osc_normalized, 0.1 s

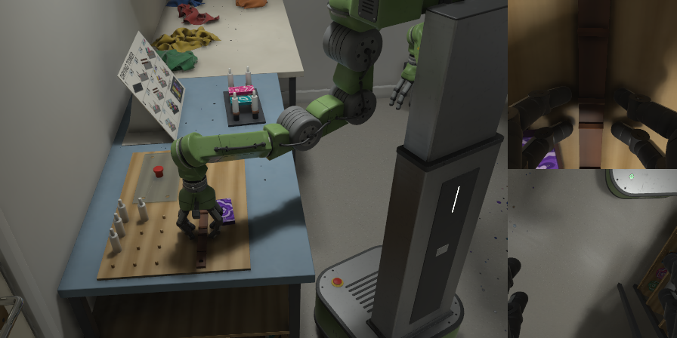R 337 -310 23, 0 0 -100, 0 100 0, 126, tips 18 -74 147, 18 74 147, -18 74 147, -18 -74 147. L 75 660 23, 0 0 -100, 42 91 0, 38, tips 18 27 147, 18 -27 146, -18 -27 146, -18 27 146. Base. Camera -830 936 887, 73 -35 -58, -47 -88 -5

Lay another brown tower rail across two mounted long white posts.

[0.000, 0.000, 0.000, 0.000, 0.000, 0.000, -1.00, 0.000, 0.000, 0.000, 0.000, 0.000, 0.000, 0.000, 0.000, 0.000, 0.000, 0.000, 0.000, 0.000, 0.000, 0.000, 0.000, 0.000, 0.000, 0.52, 0.000, -0.028, 0.000, 0.000, 0.026, -0.001, 0.000, 0.026, 0.000, 0.000, -0.029, 0.000, 0.000, 0.000, 0.000]
